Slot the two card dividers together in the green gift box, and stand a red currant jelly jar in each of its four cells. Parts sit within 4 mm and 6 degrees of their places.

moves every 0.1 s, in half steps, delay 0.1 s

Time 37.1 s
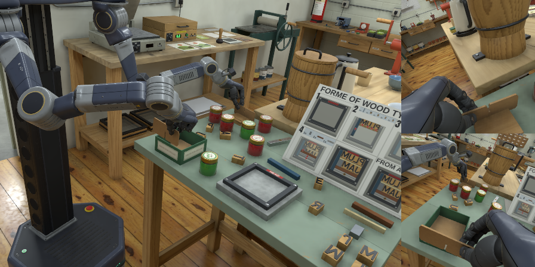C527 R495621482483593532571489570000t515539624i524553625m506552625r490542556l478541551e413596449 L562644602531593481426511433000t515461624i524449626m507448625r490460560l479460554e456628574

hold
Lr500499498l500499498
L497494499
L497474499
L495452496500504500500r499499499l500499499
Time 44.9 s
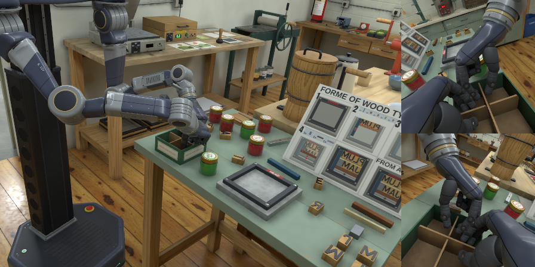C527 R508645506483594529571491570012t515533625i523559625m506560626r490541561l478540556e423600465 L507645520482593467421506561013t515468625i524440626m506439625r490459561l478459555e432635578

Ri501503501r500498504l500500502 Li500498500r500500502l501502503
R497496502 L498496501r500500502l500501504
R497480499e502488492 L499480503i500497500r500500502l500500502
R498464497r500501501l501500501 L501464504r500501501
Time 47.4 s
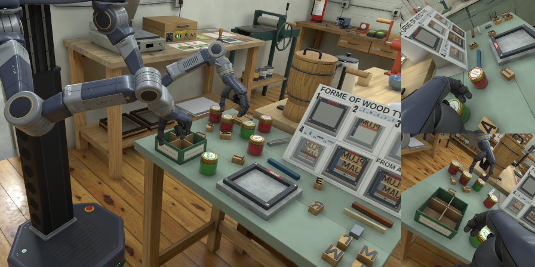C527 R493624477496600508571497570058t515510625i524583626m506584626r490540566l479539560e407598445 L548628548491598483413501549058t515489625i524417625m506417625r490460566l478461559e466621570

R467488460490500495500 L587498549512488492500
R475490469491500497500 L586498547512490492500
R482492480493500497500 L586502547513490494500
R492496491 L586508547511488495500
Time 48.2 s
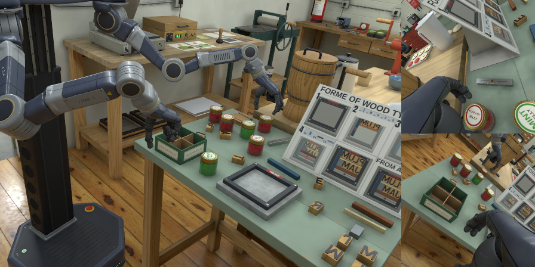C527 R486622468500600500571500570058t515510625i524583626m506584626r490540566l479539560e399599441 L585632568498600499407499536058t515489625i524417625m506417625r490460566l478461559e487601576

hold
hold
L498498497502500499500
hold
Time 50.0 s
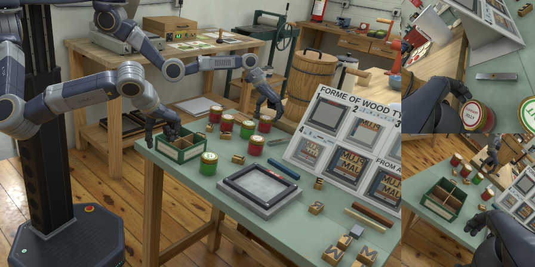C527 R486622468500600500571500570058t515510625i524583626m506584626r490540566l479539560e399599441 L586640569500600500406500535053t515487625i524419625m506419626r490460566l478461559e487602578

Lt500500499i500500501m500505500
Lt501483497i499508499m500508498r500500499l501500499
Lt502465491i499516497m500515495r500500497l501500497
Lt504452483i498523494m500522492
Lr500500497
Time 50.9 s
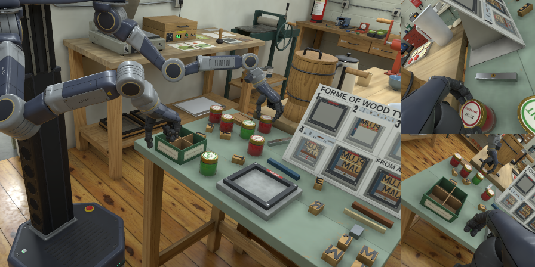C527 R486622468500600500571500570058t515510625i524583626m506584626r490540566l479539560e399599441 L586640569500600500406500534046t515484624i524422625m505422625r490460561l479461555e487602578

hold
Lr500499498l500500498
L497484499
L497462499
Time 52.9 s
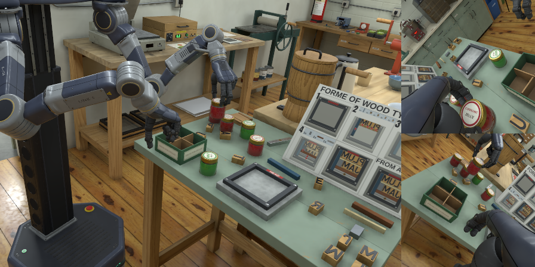C527 R486622468500600500571500570058t515510625i524583626m506584626r490540566l479539560e399599441 L529615539501600500457500590046t515484624i523422625m505422625r490458556l478458551e469619569

L403502451499536503500
L404508452500536500500e471520510
L419516460500532500500e474520519
L441524472499524503500
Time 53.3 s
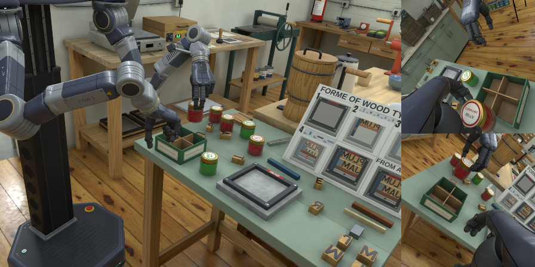C527 R486622467500600500571500570058t515510625i524583626m506584626r490540566l479539560e399599441 L509616528501600500483500599046t515484624i523422625m505422625r490458556l478458551e462623568

L465522482499516503500
hold
hold
hold
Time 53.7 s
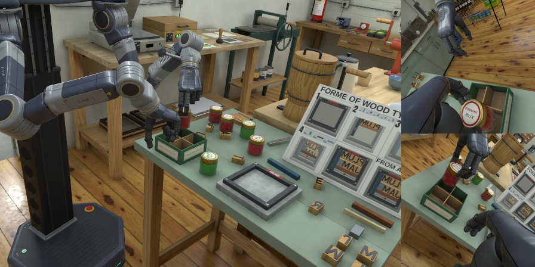C527 R486622468500600500571500570058t515510625i524583626m506584626r490540566l479539560e399599441 L500620524500600500496500600046t515484624i523422625m505422625r490458556l478458551e458626570

hold
hold
L498508501
L498516501
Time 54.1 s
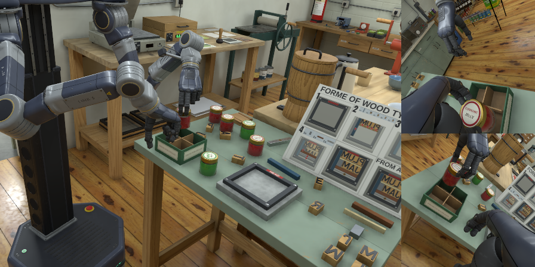C527 R486622468500600500571500570058t515510625i524583626m506584626r490540566l479539560e399599441 L501620524500600500496500600046t515484624i523422625m505422625r490458556l478458551e458626570

L498520501
L498520501
L497522502
L498526501
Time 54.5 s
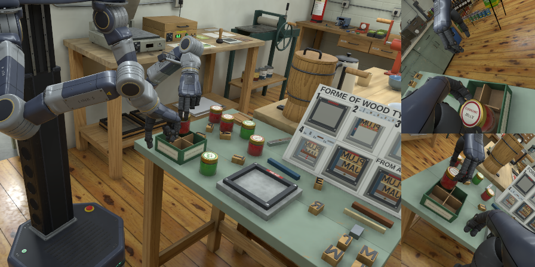C527 R486622468500600500571500570058t515510625i524583626m506584626r490540566l479539560e399599441 L500625524500600500496500600046t515484624i523422625m505422625r490458556l478458551e455628571

L498534501t503454482r500499499
L498538501
L498538501
L498534501
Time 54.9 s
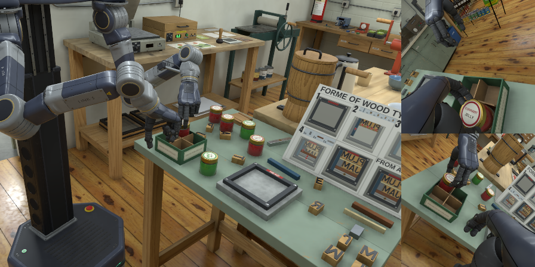C527 R486622468500600500571500570058t515510625i524583626m506584626r490540566l479539560e399599441 L501633524500600500496500600046t514484624i523422625m505422625r490457556l478458551e450630574

L498526501
L498516501
L497508502
hold
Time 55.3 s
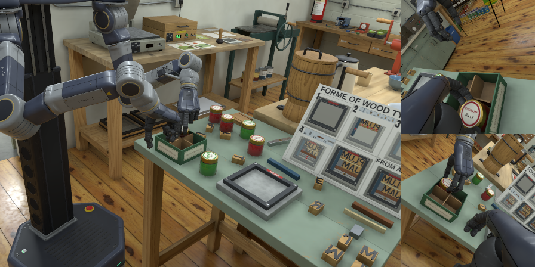C527 R486622468500600500571500570058t515510625i524583626m506584626r490540566l479539560e399599441 L501639524500600500496500600046t514484624i523422625m505422625r490457555l478458551e447631575

L498498501
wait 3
Lt502475495i499513498m501512497
Lt499500500i500501500m500501500
Lt500501500i500498500m500499500
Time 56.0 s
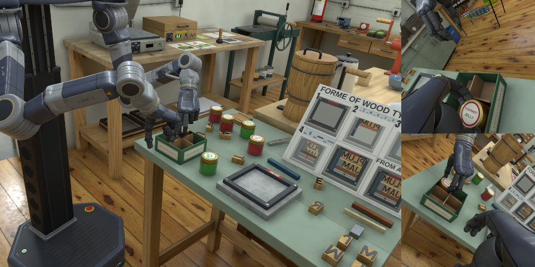C527 R486622468500600500571500570058t515510625i524583626m506584626r490540566l479539560e399599441 L501639524500600500496500600047t514484624i524422625m505422625r490457555l478458551e446631575

L498500501t500502500i500497500m499497500
L498500501t500502500i500496500m500496500
Lt501509499i500493500m500493500r500501502l500501501
Lt501506499i500495500m501495500r500502506l501503503
Lt501503500i500499500m501499500r500501504l500501504
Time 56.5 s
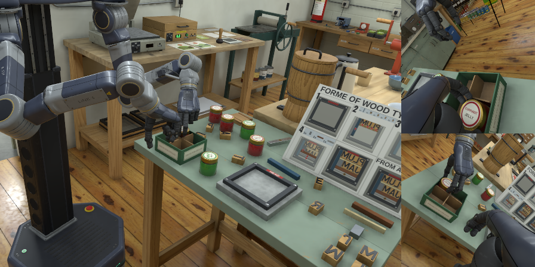C527 R486622468500600500571500570058t515510625i524583626m506584626r490540566l479539560e399599441 L501639524500600500496500600057t514489624i524417625m505417625r490457556l478458551e446632575

Lt501498500i500502500m501502500r500503504l500501503
Lr500501505l500501506
hold
Lt500499500
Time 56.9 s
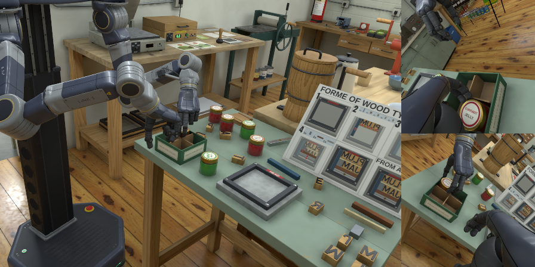C527 R486622467500600500571500570058t515510625i524583626m506584626r490540566l479539560e399599441 L501639524500600500496500600060t515491624i524416625m506416625r490460562l478460555e446632575

L501486504r500500502
L504462514500496500500
L519450536500488500500
L537456567500478500500
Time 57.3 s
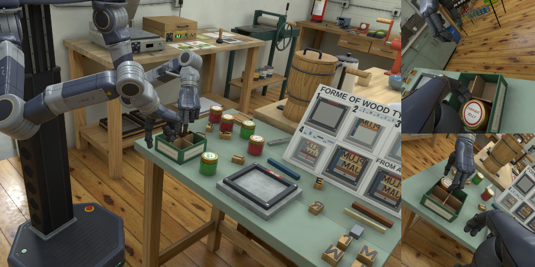C527 R486622467500600500571500570058t515510625i524583626m506584626r490540566l479539560e399599441 L501635525500600500494500600059t515491624i524416625m506416625r490460566l478461559e448631575

L550470587500472500500
L552482595500470500500
L553492596500470500500
L553496596500472500500
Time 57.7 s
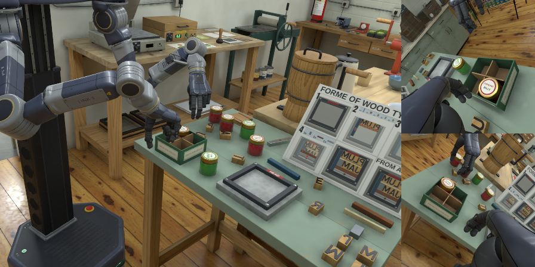C527 R486622468500600500571500570058t515510625i524583626m506584626r490540566l479539560e399599441 L511628542500600500475500597059t515490624i524416625m506416625r490460566l478461559e454629577

L554498594500472500500
L554500594502470499500
L554506594502470499500
L551512593500470500500
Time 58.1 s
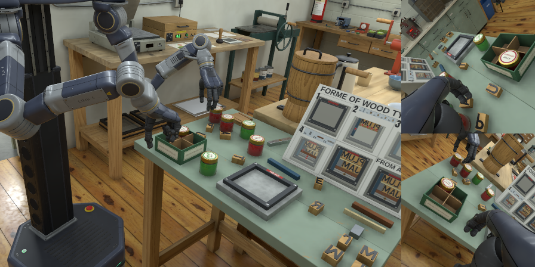C527 R486622468500600500571500570058t515510625i524583626m506584626r490540566l479539560e399599441 L524628563500600500454500589059t515490624i524416625m506416625r490460566l478461559e459627581

L544516581502474499500
L532516560502480499500
L520512537502488499500
L507504514502494499500
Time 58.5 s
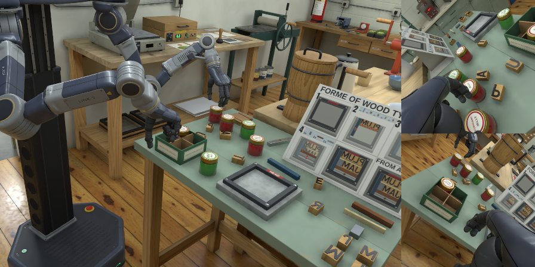C527 R486622468500600500571500570058t515510625i524583626m506584626r490540566l479539560e399599441 L534632581500600500438500578059t515490624i524416625m506417625r490460566l478461559e462625585

hold
hold
hold
hold
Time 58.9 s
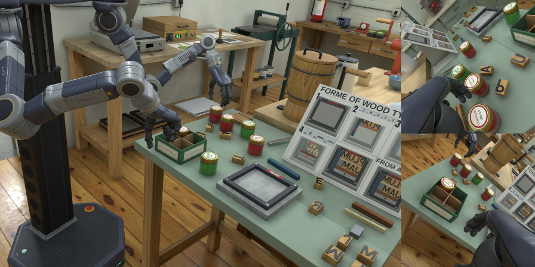C527 R486622468500600500571500570058t515510625i524583626m506584626r490540566l479539560e399599441 L535632583500600500436500577059t515490624i524416625m506417625r490460566l478461559e463625585

L497514499
L498528501
L500532500
L497530499
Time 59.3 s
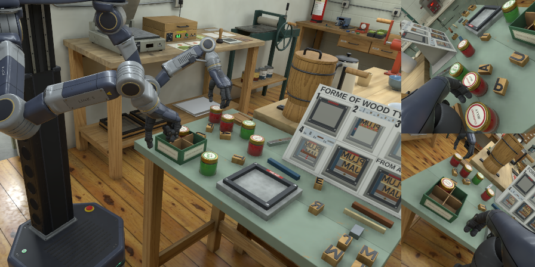C527 R486622468500600500571500570058t515510625i524583626m506584626r490540566l479539560e399599441 L535636583500600500436500577059t515490624i524416625m506417625r490460566l478461559e461626585

L497518499
L498504501499500498500
hold
L497498499
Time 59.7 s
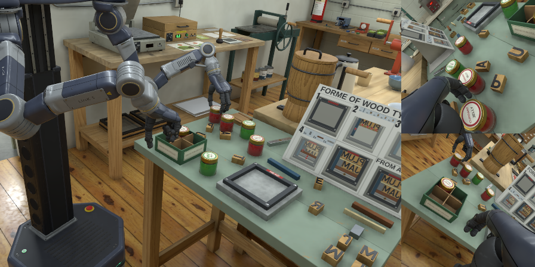C527 R486622468500600500571500570058t515510625i524583626m506584626r490540566l479539560e399599441 L535640583500600500436500577059t515490624i524416625m506417625r490460566l478461559e459627585

Lt500495500i500504500m500504500
Lt500494500i500505500m500505500
Li500505500m500505500
Lt500500501i500505500m500505500
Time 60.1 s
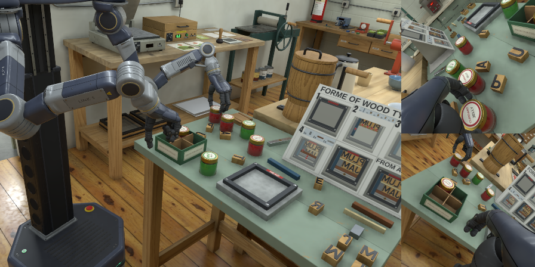C527 R486622468500600500571500570058t515510625i524583626m506584626r490540566l479539560e399599441 L535640583500600500436500577052t515487624i524420625m506420625r490460566l478461559e459627585

Li500501500m500501500
Lt501482498i499508499m500508498r500499499l501499499
Lt503463491i499515497m500515495r500500497l501499498
Lt505452483i498522495m500522492l501500497
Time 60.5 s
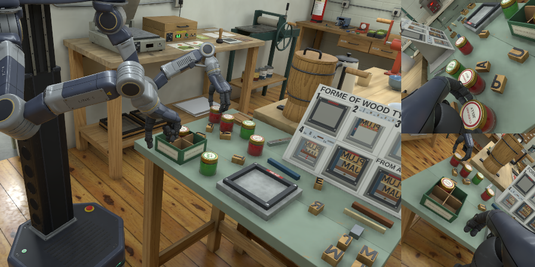C527 R486622468500600500571500570058t515510625i524583626m506584626r490540566l479539560e399599441 L535640582500600500436500577049t515486625i524422625m506422625r490460565l479461559e459627585

Lt504455484i498522495r500500497l500500497
Lt504454483i497525494m499524492r500500497
Lr500500497l500500498
Lr500500497l501499498
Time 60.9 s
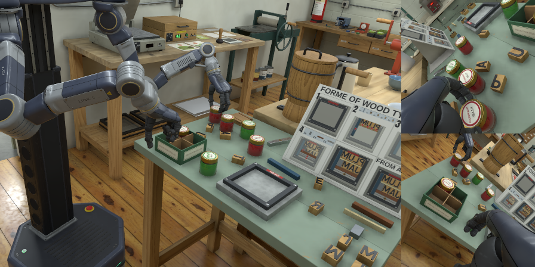C527 R486622468500600500571500570058t515510625i524583626m506584626r490540566l479539560e399599441 L535640583500600500436500577047t515484625i524422625m506422625r490460561l479460556e459627585

hold
Lt505454482r500499497l500499498
L498494501
L498474501
L497452499r499499498l500499498
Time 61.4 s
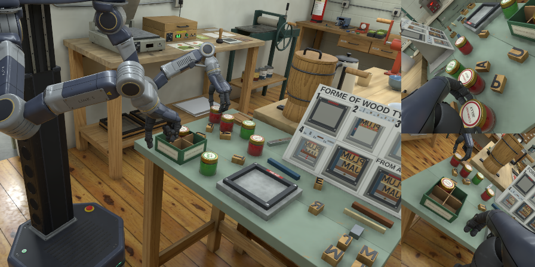C527 R486622468500600500571500570058t515510625i524583626m506584626r490540566l479539560e399599441 L535640583500600500436500577047t515484625i524422625m505422625r491459558l479459553e459627585

L496436493500502500500
L492428484500506500500
L484428458500514500500r500498499
L474434431500522500500
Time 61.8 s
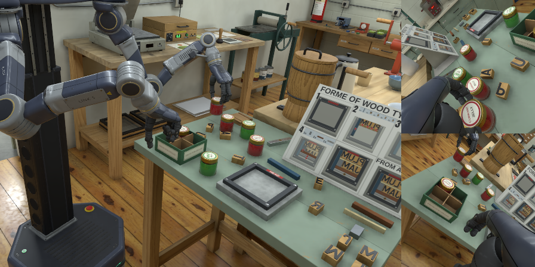C527 R486622468500600500571500570058t515510625i524583626m506584626r490540566l479539560e399599441 L535627581500600500437500578046t515484624i524422625m505422625r490459556l478458551e465624585

L469446413500526500500
L468460406500526500500e511490481
L465478403498526501500e501498480
L464492401498526501500
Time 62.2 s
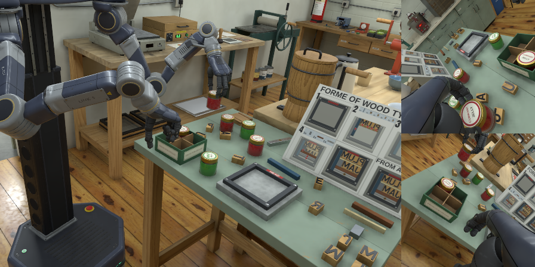C527 R486622468500600500571500570058t515510625i524583626m506584626r490540566l479539560e399599441 L529616563500600500452500588046t515484624i524422625m505422625r490457556l478458551e469621581

L463496400500526500500
L463496400500524500500
L463498400498524501500
L466500400498526501500
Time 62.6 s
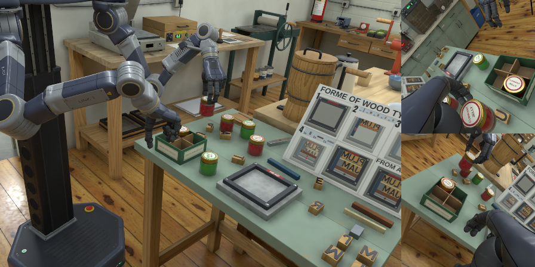C527 R486622468500600500571500570058t515510625i524583626m506584626r490540566l479539560e399599441 L521615541500600500470500595046t515484624i524422625m505422625r490457556l478458551e468621575

L467502402499526498500
L467508409499524498500
L473518429499518498500
L482524454500514500500
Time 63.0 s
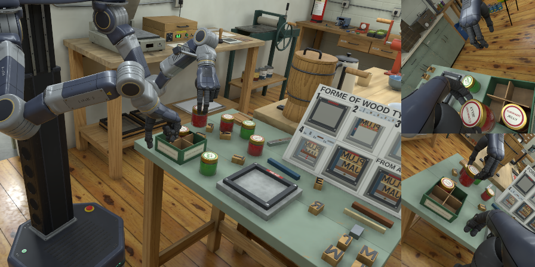C527 R486622467500600500571500570058t515510625i524583626m506584626r490540566l479539560e399599441 L514616520500600500489500599046t515484624i524422625m505422625r490457556l478458551e467620568

L490516480498508501500
hold
hold
hold
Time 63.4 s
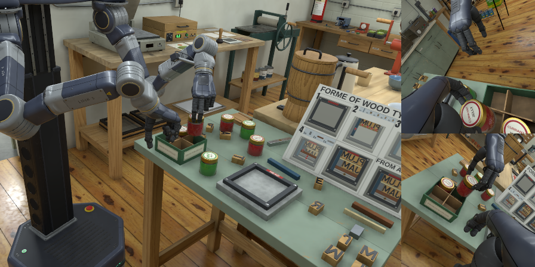C527 R486622467500600500571500570058t515510625i524583626m506584626r490540566l479539560e399599441 L512620513500600500496500600046t515484624i524422625m505422625r490457556l478458551e466620566

hold
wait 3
L499498503
hold
hold
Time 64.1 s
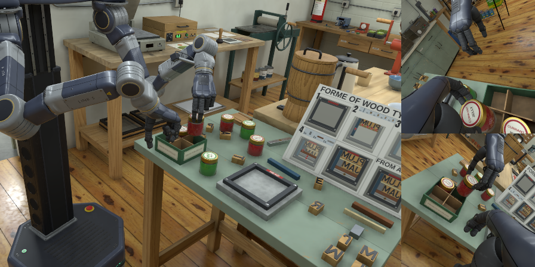C527 R486622468500600500571500570058t515510625i524583626m506584626r490540566l479539560e399599441 L512620513500600500496500600046t515484624i524422625m505422625r490457556l478458551e466620567

hold
L498506501
L497514502
L497518502
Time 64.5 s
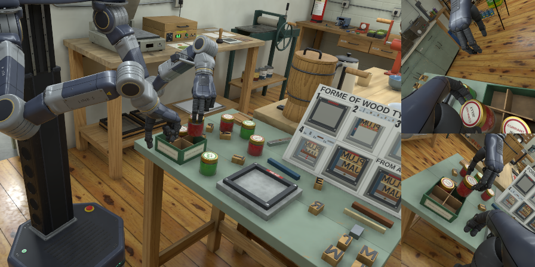C527 R486622467500600500571500570058t515510625i524583626m506584626r490540566l479539560e399599441 L512621513500600500496500600046t515484624i524422625m505422625r490457556l478458551e465621567

L498520501
L498524501
L498528501
L497532499
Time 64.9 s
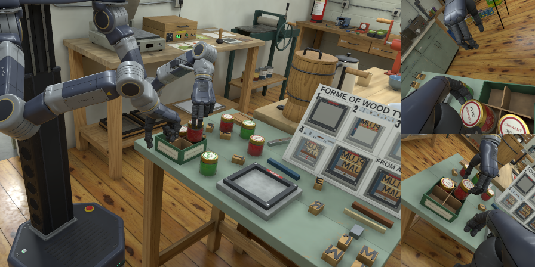C527 R486622468500600500571500570058t515510625i524583626m506584626r490540566l479539560e399599441 L512627514500600500496500600046t515484624i524422625m505422625r490457556l478458551e463623568

L497536499
L497538502
L497534502
L498526501
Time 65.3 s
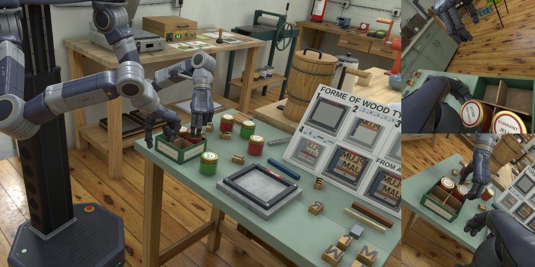C527 R486622467500600500571500570058t515510625i524583626m506584626r490540566l479539560e399599441 L512635514500600500496500600046t515484624i524422625m505422625r490457556l478458551e459625570

L498516501
L498508501
L498500501
hold
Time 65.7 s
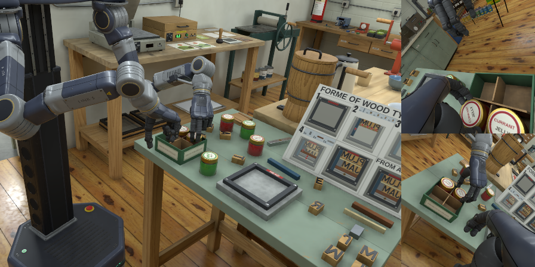C527 R486622468500600500571500570058t515510625i524583626m506584626r490540566l479539560e399599441 L512639514500600500496500600046t515484624i524422625m505422625r490457556l478458551e457627571

hold
L498498501t502464489i498519496m501518495
Lt500487498i499507499m500506499
Lt500501500i500499500m500499500
Lt500502500i500498500m499498500
Lt501502500i500497500m500497500
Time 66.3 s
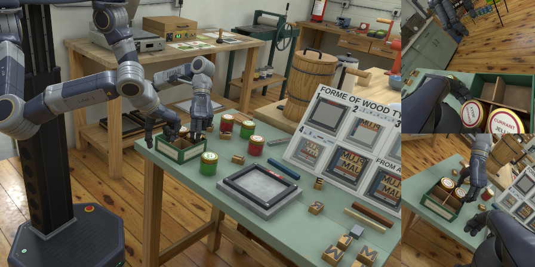C527 R486622467500600500571500570058t515510625i524583626m506584626r490540566l479539560e399599441 L512639513500600500496500600049t514485625i524421625m505421625r490457556l478458551e457627571

Lt501503500i500496500m500496500
Lt501508499i500493500m501493500r500502504l500501504
Lt500505500i500495500m501496500l500501503
Lt500502500i500499500m501500500r500502507l501502506
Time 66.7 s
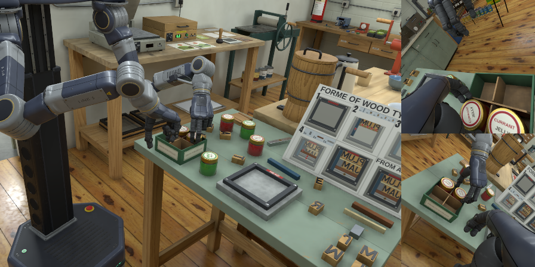C527 R486622468500600500571500570058t515510625i524583626m506584626r490540566l479539560e399599441 L512639514500600500496500600061t515491624i524415625m506415625r490458558l478459553e457627571

Lt500498500i500503500l500500503
Lr500500504l500500503
Lt500498500r500500502l500500502
L498496501r500500502
L506476501500496500500r500500502
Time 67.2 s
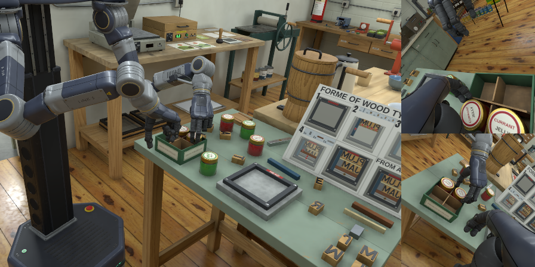C527 R486622468500600500571500570058t515510625i524583626m506584626r490540566l479539560e399599441 L512639514500600500496500600059t515491624i524417625m506416625r490459564l478460557e457627571

L517456503500490500500l500500501
L540456507500480500500
L561466510500470500500
L573476510500466500500l501501501
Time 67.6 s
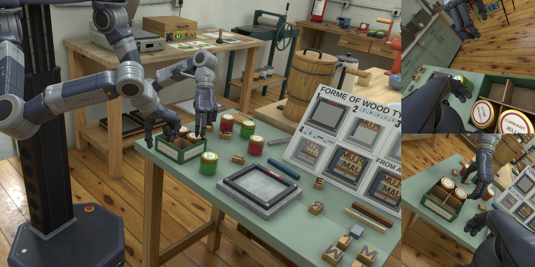C527 R486622467500600500571500570058t515510625i524583626m506584626r490540566l479539560e399599441 L517632514500600500488500599058t515490624i524417625m506416625r490459566l478460559e461624569

L576482510500464500500
L576488510501464497500
L577494512501464497500
L577498512500464500500
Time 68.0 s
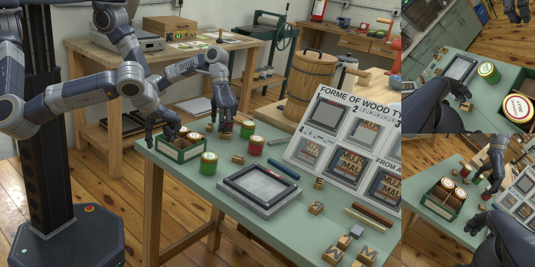C527 R486622468500600500571500570058t515510625i524583626m506584626r490540566l479539560e399599441 L534628516500600500462500592058t515490624i524417625m506416625r490459566l479461560e468619567

L576500510500464500500
L578502509499464498500
L578506509501464497500
L574510511501464497500
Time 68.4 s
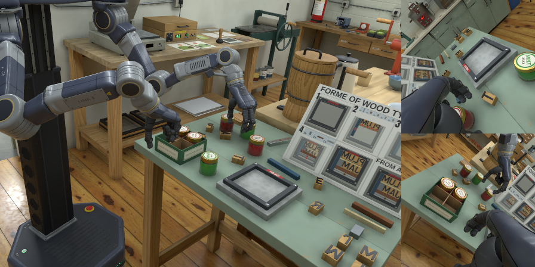C527 R486622468500600500571500570058t515510625i524583626m506584626r490540566l479539560e399599441 L551628518499600500438499579058t515490624i524417625m506416625r490459566l479461560e475613565

L569514510501466497500
L555514507499474498500
L539512505499482498500
L519506504501490497500
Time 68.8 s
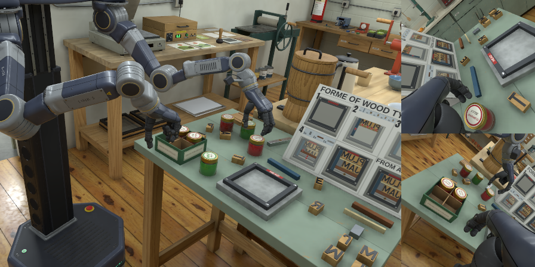C527 R486622468500600500571500570058t515510625i524583626m506584626r490540566l479539560e399599441 L567631520499600500421499562058t515490624i524417625m506416625r490459566l479461560e480606564

L504502502501496497500
hold
L496498501
L496500501
